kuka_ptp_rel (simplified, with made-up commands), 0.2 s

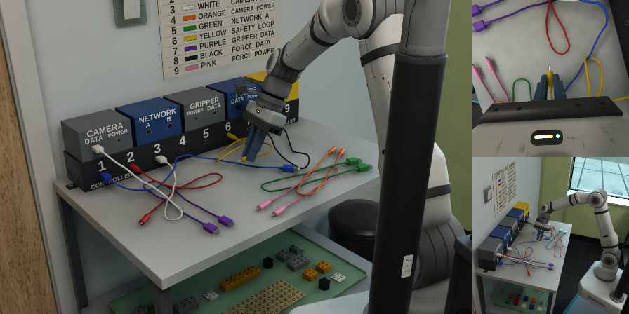R joints -5 21 103 29 61 -111, 547 138 56, -8 42 -91, 98 18 0, 11. Torso joints 287. Camera -541 491 574, 87 -26 -42, -29 -96 -2

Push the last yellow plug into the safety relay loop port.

PTP_REL {A1 2.22, A2 -2.74, A3 -2.63, A4 -0.30, A5 3.09, A6 5.35}
GRIP(0.0)
